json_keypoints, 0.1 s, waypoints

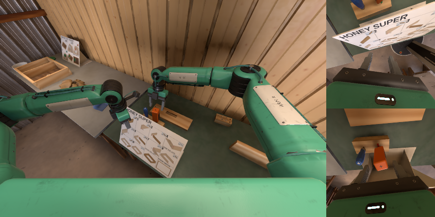R 587 41 1044, -24 11 -96, -42 -91 0, 71. L 442 189 1087, 0 0 -100, -86 -51 0, 48. Base. Head 0 50. Camera 133 1 1570, 64 0 -77, 0 -100 0
{"right": {"points": [615.8, 28.0, 1160.2, 606.4, 82.3, 1044.4, 568.0, 0.0, 1044.5]}, "left": {"points": [441.8, 188.8, 1207.2, 412.4, 171.9, 1087.2, 470.7, 206.7, 1087.2]}, "base": [0.0, 0.0, 0.000], "head": [-0.001, 0.873]}

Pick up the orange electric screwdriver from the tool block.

{"right": {"points": [613.5, 35.7, 1141.9, 598.0, 88.1, 1026.0, 569.0, 3.0, 1026.3]}, "left": {"points": [441.5, 188.5, 1207.2, 412.6, 171.7, 1087.1, 470.8, 206.4, 1087.3]}, "base": [0.3, 0.1, 0.000]}
